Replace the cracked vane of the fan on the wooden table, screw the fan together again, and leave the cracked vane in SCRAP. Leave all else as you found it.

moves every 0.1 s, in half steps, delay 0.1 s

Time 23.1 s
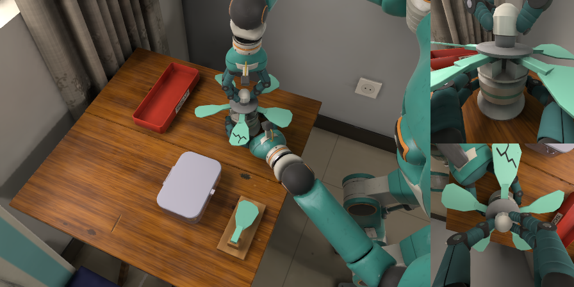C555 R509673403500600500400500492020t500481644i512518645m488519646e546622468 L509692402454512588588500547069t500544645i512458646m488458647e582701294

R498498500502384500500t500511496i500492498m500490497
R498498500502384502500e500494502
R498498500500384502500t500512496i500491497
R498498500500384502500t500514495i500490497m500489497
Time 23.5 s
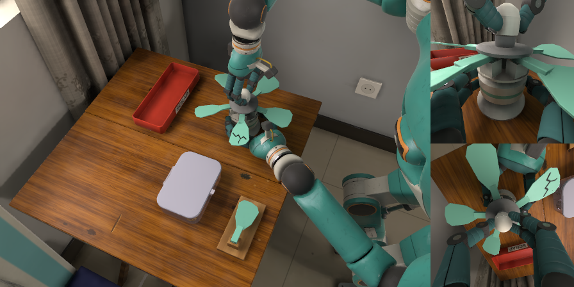C555 R509673403500600500442500418020t500481644i512518646m488518646e546622468 L509692402454512588588500547069t500543645i512458646m488458647e582701294

R498498500500384500500i500489496m500488496
R498498500500384500500i500490497m500489496
R498498498500382502500t500510496i500492497m500491497e500494500
R498498498502384502500i500492498
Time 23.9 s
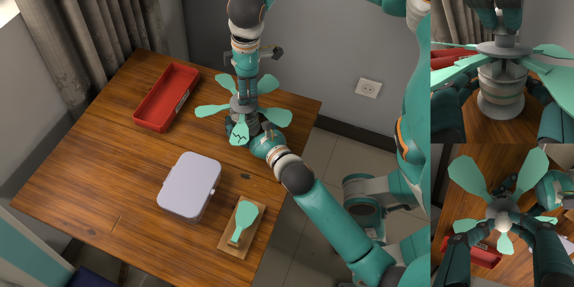C555 R508673403500600500526499404019t500482644i512518646m488518646e546623468 L509692402454512588588500547069t500543645i512458646m488458647e582701294

R500498498502384502500t500508498i500494499m500493498
R500498498500384502500t500506499i500496499m500495499
R500500498500384502500t500507498i500495498m500494498
R498500498500382500500t500505498i500496498m500495498e498496498
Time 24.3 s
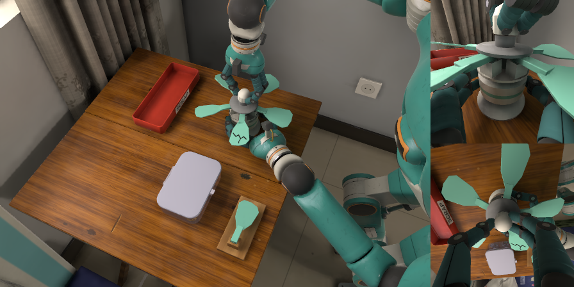C555 R508672403500600500591500459020t500481645i512518646m488519647e546622467 L509692402454512588588500547069t500543645i512458646m488458647e582701294

R500500498502382500500t500504499i500497499m500496499
R500500498500384502500t500503499
R500500498500384502500m500496499
R502500498500392502500i500497499
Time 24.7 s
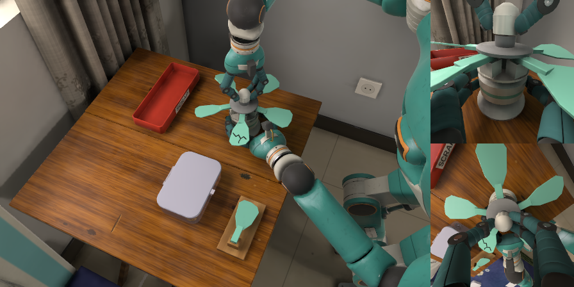C555 R508672403500600500589500545021t500481645i512519646m488519647e546622467 L509692402454512588588500547069t500543645i512458646m488458647e582701294

R500500500500434502500
R500500500500476500500
hold
hold
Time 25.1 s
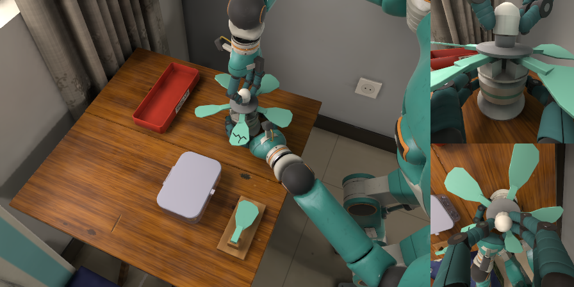C555 R508672403500600500564500577021t500481645i512519646m488519647e546623467 L509692402454512588588500547069t500544645i512458646m488458647e582701294

Rt500502499i500498500m500497499
R500500500500510500500t500501500i500499500m500499500e500492500
R500500500500550500500t500499500i500501500m500501500e500492500
R500500502500592500500t500498500i500502500m500502500
R502500502500612498500t500497500i500504500m500503500
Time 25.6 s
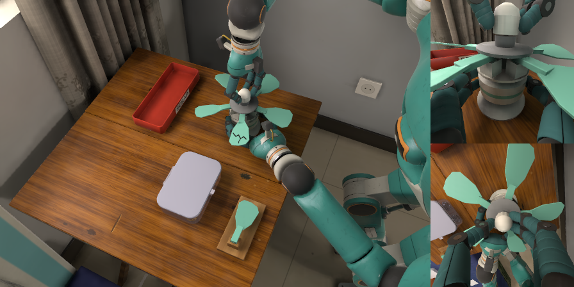C555 R508672403500600500576500565023t500480645i512519646m488520647e546622467 L509692402454512588589500547069t500544645i512458646m488458647e582701294

R502500502498616498500t500496500i500504500m500504500
R502500502500616500500t500496500
R500500500500616498500m500503500e500496502
R500500498500616498500
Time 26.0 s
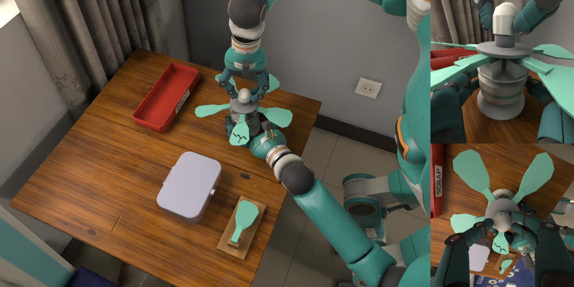C555 R508672403500600500599500485031t500476645i512524647m488524647e546623467 L509692402454512588589500546069t500544645i512458646m488458647e582701294

R500500500500616498500
R500500500500616500500i500501500
R500500500500616500500m500500499
R500500500498616498500e502496502
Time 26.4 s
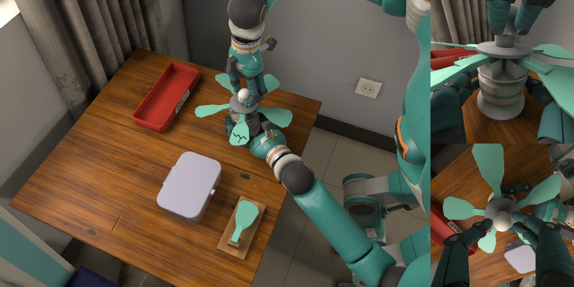C555 R508672403500600500551500414034t500474645i512524647m488526647e546622467 L509692402454512588589500547069t500544645i512458646m488458647e582701294

R500500500498616498500
R500500500500616498500
R500502500500616498500
R500500500500616500500
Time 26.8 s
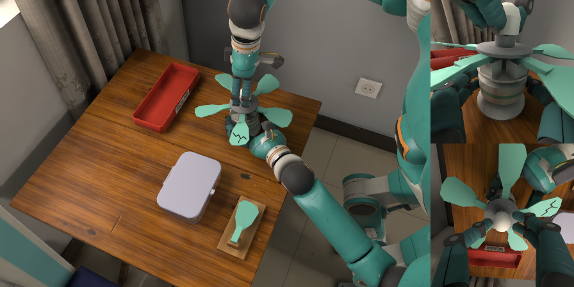C555 R508672403500600500466500406034t500474645i512525647m488525646e546622467 L509692402454512588589500547069t500544645i512458646m488458647e582701294

R500500500500616500500e500496500
R500500500500616500500
R500498500498616498500
R500500500498616498500
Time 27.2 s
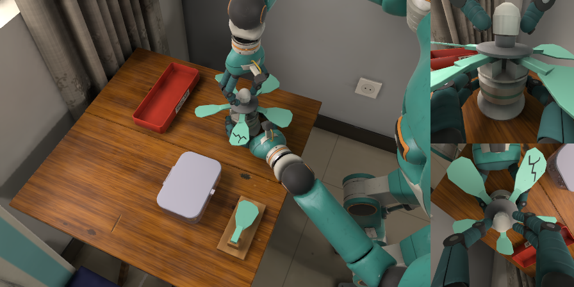C555 R508672403500600500406500466034t500474645i512525647m488525646e546622467 L509692402454512588589500547069t500544645i512458646m488458647e582701294

R500500502500616500500
R500500500500616500500e500496502
R500500500500616498500
R500500500500618498500
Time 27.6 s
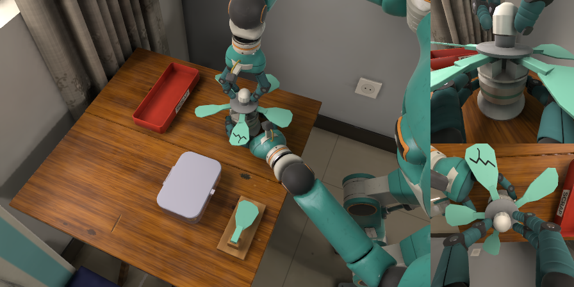C555 R508672403500600500414500551034t500474645i512525647m488525646e546623467 L509692402454512588589500547069t500544645i512458646m488458647e582701294

R500500500498616500500
R500500500498616500500
R500500500500608498500e500496500
R500500500500566498500
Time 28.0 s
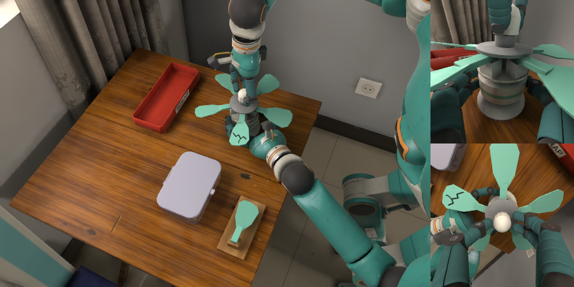C555 R508672403500600500485500599034t500474645i512525647m488525646e546623467 L509692402454512588589500547069t500544645i512458646m488458647e582702294

R500500500500524500500
R500500500
hold
Rt500504500i500496500m500497500
